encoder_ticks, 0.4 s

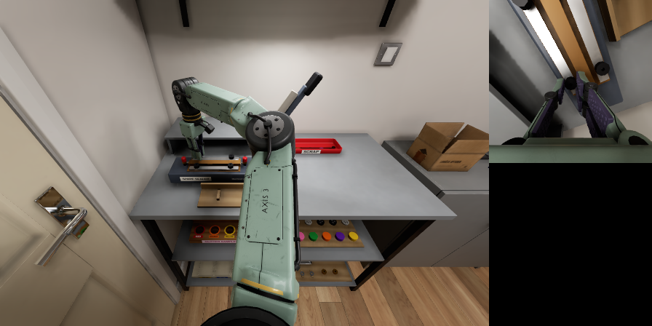R joints 15 112 -100 63 -66 91 165, 830 188 92, 0 0 -100, -89 46 0, 20. Torso joints 618. Base. Head 0 38. Camera 242 1 509, 78 1 -62, 1 -100 0
2217,3320,913,2770,1293,3087,3920,20,618,0,0,2048,2053,2486

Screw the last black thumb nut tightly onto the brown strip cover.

2215,3321,912,2768,1294,3087,3924,35,618,0,0,2048,2054,2486
